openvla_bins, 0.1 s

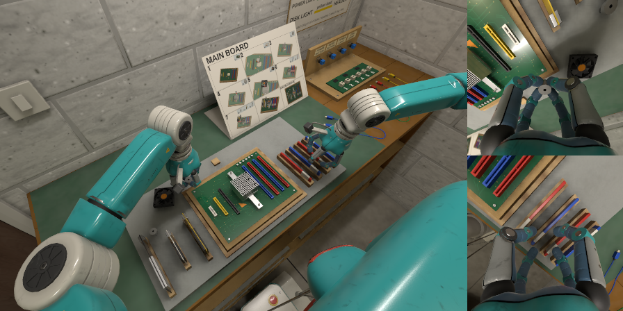R 252 3 706, -24 50 83, 78 -41 48, 39, tips 0 -27 123, 26 0 123, 0 26 123, -27 0 123. L -124 68 647, 2 61 79, -65 61 -45, 13, tips 0 13 122, 13 0 122, 0 -14 122, -13 0 122. Base. Camera 1521, -2 -61 -79

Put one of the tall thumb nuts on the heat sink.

128 128 128 128 128 128 81 128 128 128 128 128 128 128 128 128 128 128 128 145 122 134 128 129 130 0 128 128 128 128 128 128 128 128 128 128 128 128 128 128 128
